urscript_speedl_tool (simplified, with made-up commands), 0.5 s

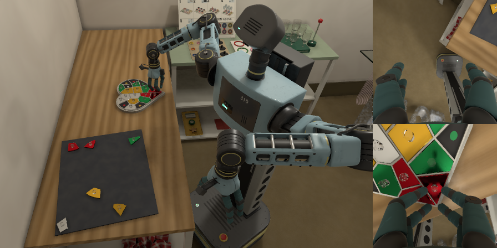R -127 951 1262, 6 100 -2, 35 0 94, 24, tips 18 -21 130, 19 20 131, -19 13 129, -19 -14 129. L 122 710 426, 0 100 0, -59 0 81, 112, tips 19 66 131, 19 -66 131, -19 -66 131, -19 66 131. Base. Camera 995, 3 70 72, 100 -4 0

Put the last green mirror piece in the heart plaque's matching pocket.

right: speedl(in_tool([-0.019, -0.090, -0.045, 0.02, 0.00, 0.20]), a=5)
right: rq_move(163)
right: set_thumb([0.000, -0.001, 0.002])
right: set_index([0.000, 0.003, 0.000])
right: set_middle([0.000, 0.011, 0.002])
right: set_ring([0.000, -0.010, 0.002])
left: speedl(in_tool([0.000, 0.000, 0.000, 0.00, 0.00, 0.00]), a=5)
left: rq_move(0)
left: set_thumb([0.000, 0.000, 0.000])
left: set_index([0.000, 0.000, 0.000])
left: set_middle([0.000, 0.000, 0.000])
left: set_ring([0.000, 0.000, 0.000])
set_base([0.000, 0.000, 0.000])
